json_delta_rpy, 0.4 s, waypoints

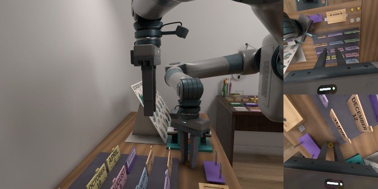R 369 199 14, 0 0 -100, 87 -50 0, 25. L 450 349 238, 1 -1 -100, -18 98 -1, 33. Camera 281 793 363, 39 -90 -17, -92 -39 -3

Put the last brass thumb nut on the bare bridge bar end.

{"right": {"position": {"x": 0.0, "y": 0.0, "z": 50.0}, "rotation": {"roll": -0.3, "pitch": 0.2, "yaw": 0.0}, "grip": 0.00}, "left": {"position": {"x": 0.6, "y": 0.2, "z": -0.4}}}
